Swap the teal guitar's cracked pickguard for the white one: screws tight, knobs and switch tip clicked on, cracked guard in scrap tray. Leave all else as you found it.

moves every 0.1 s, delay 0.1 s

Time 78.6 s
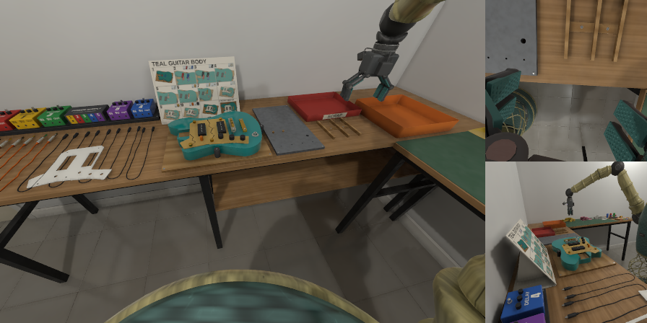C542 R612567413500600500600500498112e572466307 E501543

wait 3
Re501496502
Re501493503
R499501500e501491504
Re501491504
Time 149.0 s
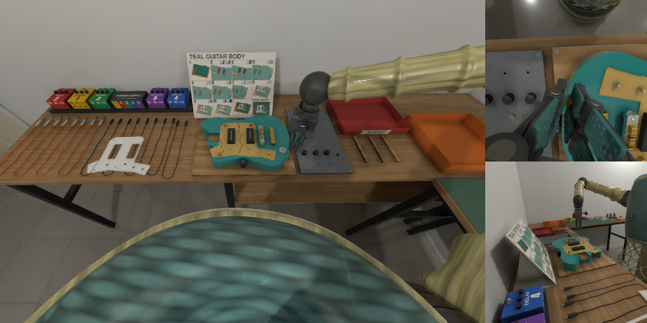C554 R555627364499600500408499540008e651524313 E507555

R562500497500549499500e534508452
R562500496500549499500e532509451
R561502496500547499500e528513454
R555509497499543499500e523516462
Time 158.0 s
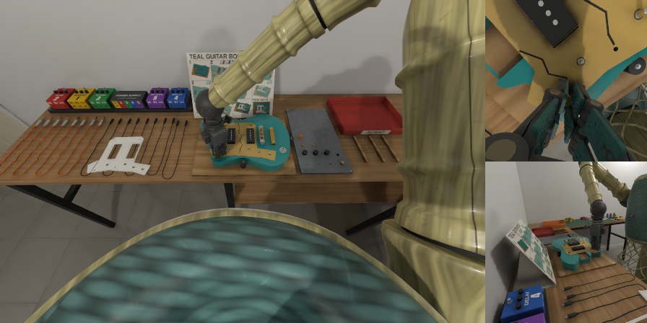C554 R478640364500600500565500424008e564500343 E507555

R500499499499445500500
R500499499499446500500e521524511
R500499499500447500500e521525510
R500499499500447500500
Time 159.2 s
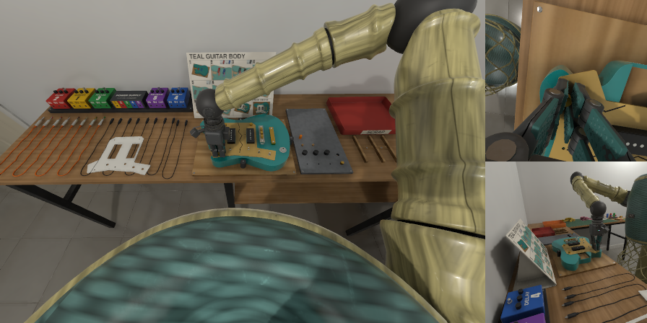C554 R478639364499600500499500600008e585527354 E507555

R500499499500450499500e506513503
R500499499500450499500
R500499499500450500500e505511502
R500499499500450500500e506514503
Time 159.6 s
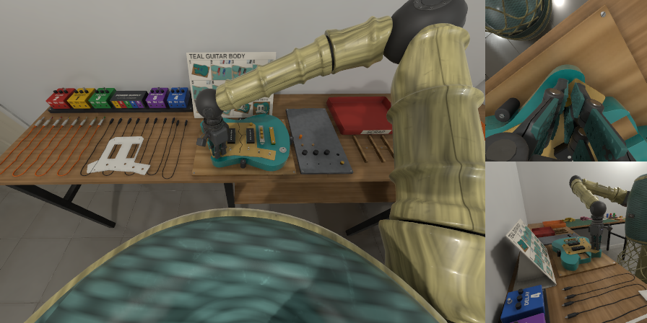C554 R478639364499600500430500572008e588533356 E507555

R500499499500450499500e505513503
R500499499500450499500
R500499499500450500500e503511502
R500499499500450500500
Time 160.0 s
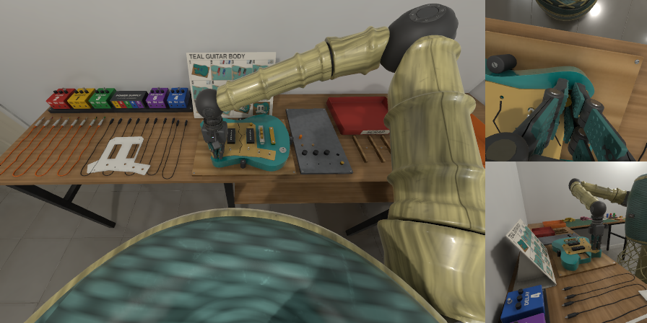C554 R478640364499600500400499503008e590538357 E507555

R500499499500450500500e505509501
R500499499500450499500e503512502
R500499499500449499500
R500499499500449500500e503507501
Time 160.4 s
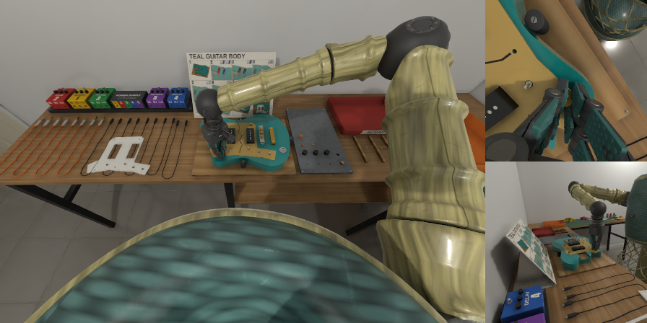C554 R478639364500600500426500433008e592543358 E507555

R500499499500454500500e504509501
R500499499500472500500
R500499499500490500500
hold
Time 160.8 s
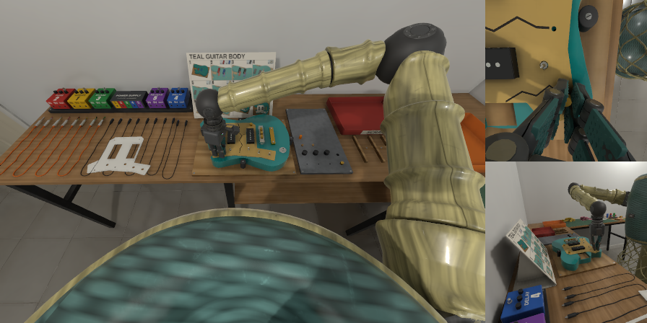C554 R478640364499600500472500404008e593546358 E507555

hold
R500499499500501500511
hold
R500499500
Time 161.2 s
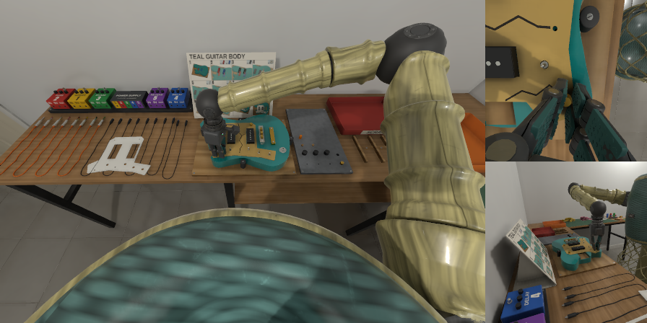C554 R478639364499600500472500404017e593546358 E507555

hold
R499500500500503500500
R500500500500521500500e497499500
R500500500500541500500
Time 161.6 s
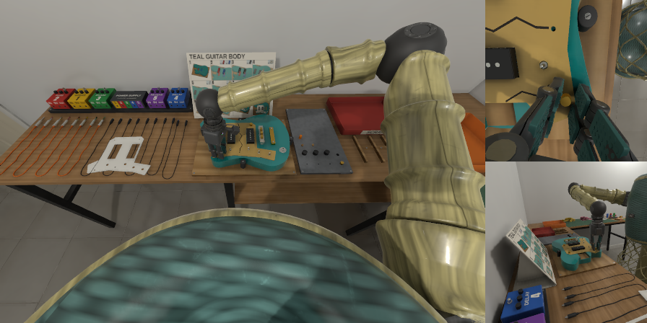C554 R478639364499600500466500406019e593545358 E507555

R500500500500549500500e497492499
R499499500500550500500e498493499
R500500499500550500500e497493499
R500500499500550500500
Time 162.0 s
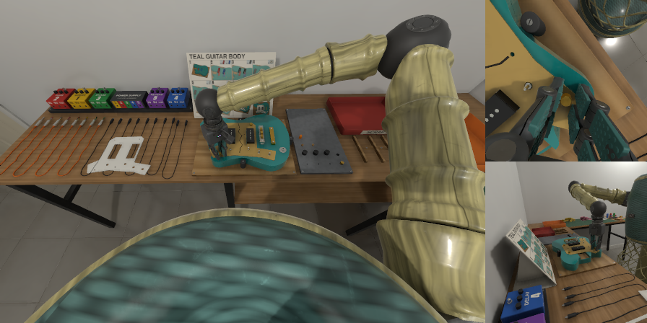C554 R478639364500600500411500454019e591542358 E507555

R500500500500550500500e497489498
R500499500500550500500e498491498
R500500500500550501500e497491498
R500499500500550501500e496490498
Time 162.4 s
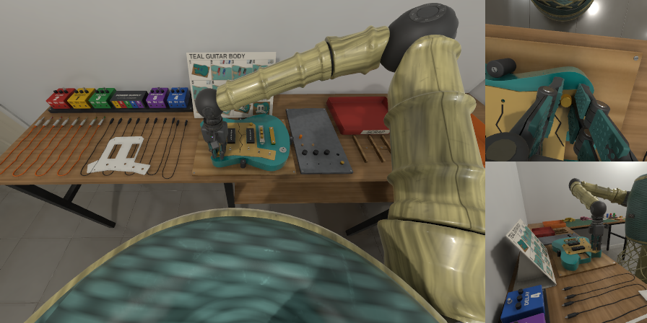C554 R478639364500600500404500528019e590538357 E507555

R500499500500550500500e495490498
R499500500500550500500
R500500500500550500500e494489498
R500499500500550500500
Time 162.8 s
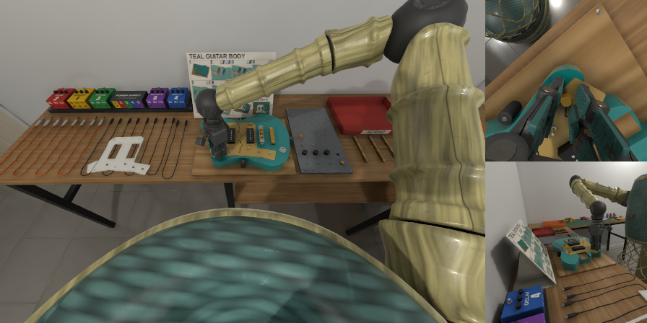C554 R478639364500600500451500587019e588533356 E507555

R500500500500550500500e493487497
R499500500500550500500
R499500499500550500500e493488497
R500500500500550500500
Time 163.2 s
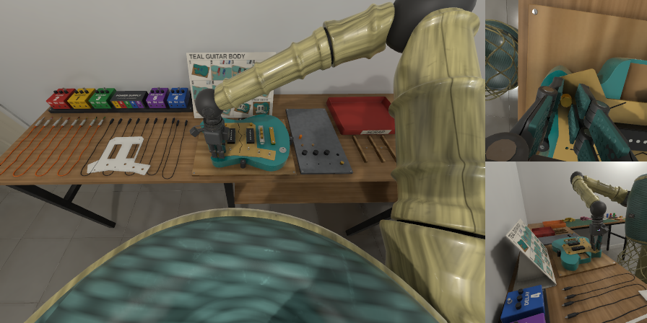C554 R478639364500600500525500597019e584527355 E507555

R500500500500550501500e492484495
R500499500500552500500e491482494
R500499500500552500500e489482494
R500500500500552500500e488482494
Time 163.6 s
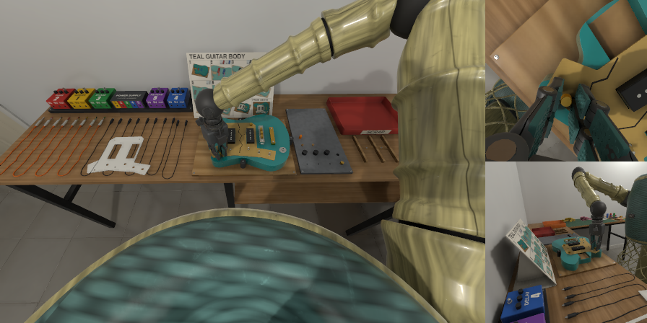C554 R478639364500600500586500551019e580520353 E507555

R500500499500552500500
R500500499500553500500e485480492
R499499500500553500500
R500499500500553500500e482478490
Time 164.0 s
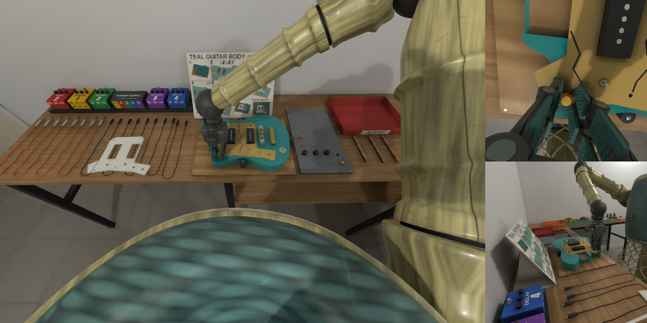C554 R478640364500600500596500473019e574511349 E507555

R500499500500554500500
R500500499500555500500e478477487
R500499500500553500481
R500500500500535500500
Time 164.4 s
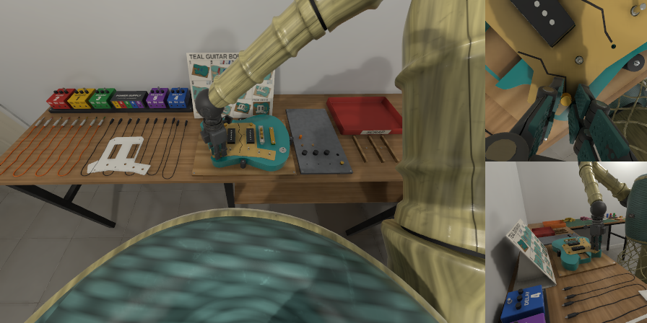C554 R478639364500600500545500411019e565501344 E507555

R500499500500510500500e496496497
R500500499500482500500e513511507
R500500499500458500500
R500500499500446500500e527525515
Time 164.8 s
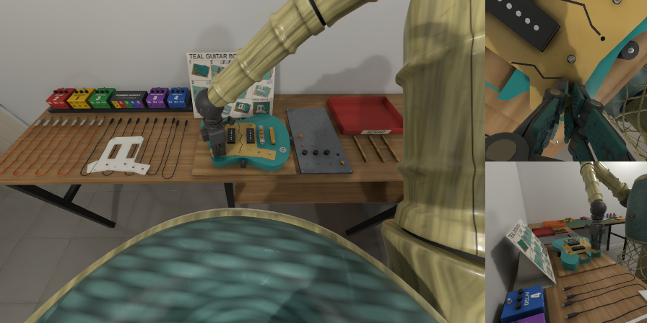C554 R478639364500600500545500411008e562498342 E507555

R500500499500444500500
R500500500499445500500e525528514
R500500500499446500500
R500500500499447500500e520524510
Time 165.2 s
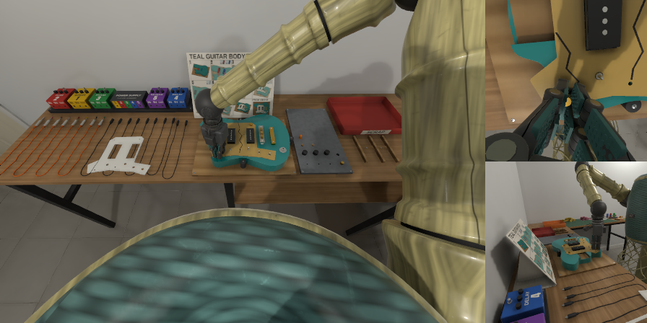C554 R478639364500600500596500473007e572509348 E507555

R500500499499447500500e518524509
R500500499499447500500e516522508
R500500499500448500500e514520507
R500500499500448500500
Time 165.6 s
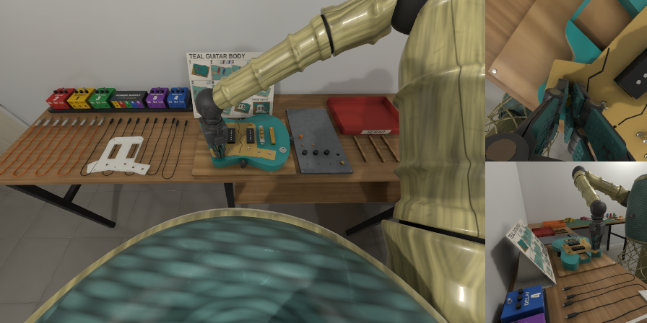C554 R478639364500600500586500551007e579518352 E507555

R500500500499448500500e511518506
R500500500499449500500e511520506
R500500500500450500500e509516504
R500500499500450500500e508516504
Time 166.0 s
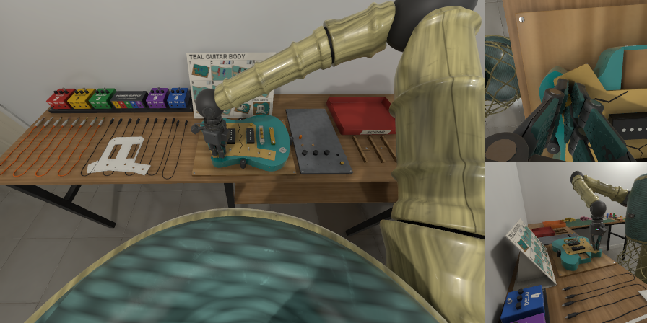C554 R478639364499600500524500597007e584526354 E507555

R500500500500450500500e507516504
R500500500500450500500e506513503
R500500499500450500500e505511502
R500500499500450500500e505511502
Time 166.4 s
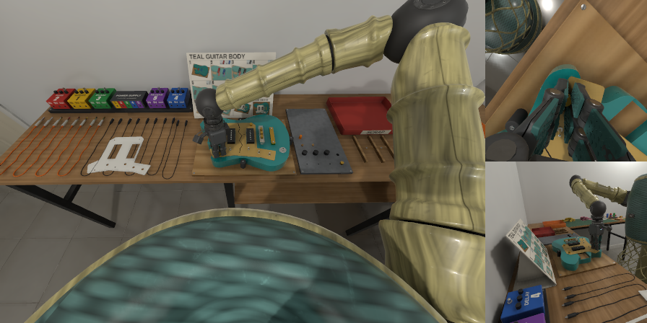C554 R478639364499600500450500587007e588532356 E507555

R500500499500450500500e505513503
R500500500500450500500e504513503
R500500500500450500500e503511502
R500500500500450500500e502511502
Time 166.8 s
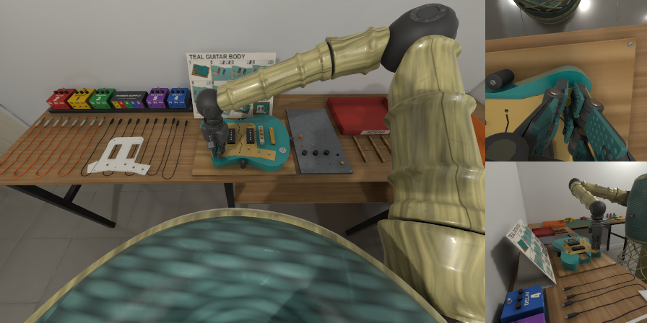C554 R478639364499600499404499528007e590538357 E507555

R500500499501449500500e502511502
R500500499501450500500
R500500500500450500500e502508501
R500500500500450499500e503511502
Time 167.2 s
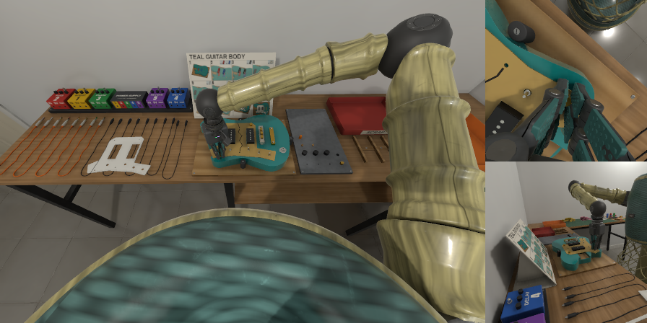C554 R478639364499600500412499453007e591542358 E507555

R500500500500450500500
R500500500500451500500e502507501
R500500499500465500500
R500500500500485500500
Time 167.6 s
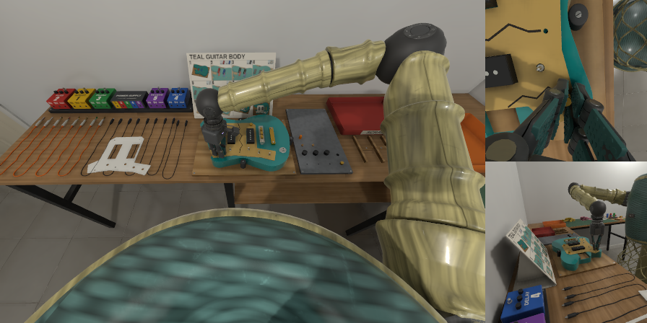C554 R478639364499600499466499406007e593545358 E507555

hold
hold
R500500500500501500512
hold
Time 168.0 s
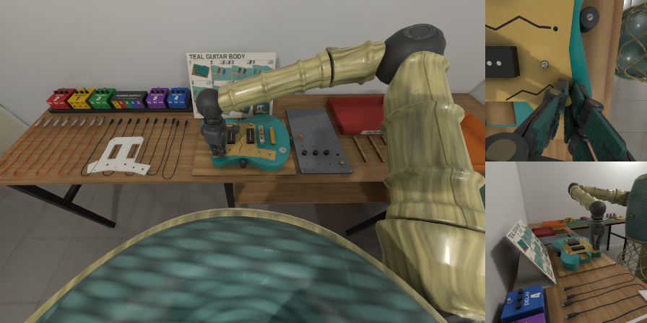C554 R478639364499600499472499404007e593546358 E507555

hold
hold
R499500500500506500500
R499500500500525500500e498498500
